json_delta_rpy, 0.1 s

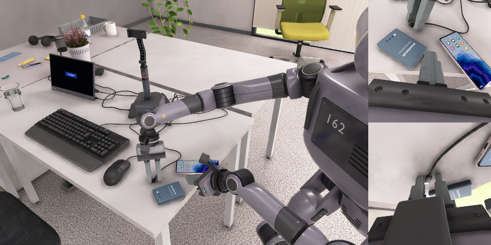R 582 -321 17, 6 37 -93, -99 17 1, 22. L 477 -232 52, 43 -73 -53, -86 -50 0, 0. Camera 692 398 752, -25 -78 -58, -95 33 -3

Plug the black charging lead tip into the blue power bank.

{"right": {"position": {"x": 0.1, "y": -1.0, "z": -0.4}, "rotation": {"roll": -3.7, "pitch": 0.6, "yaw": -0.1}}}
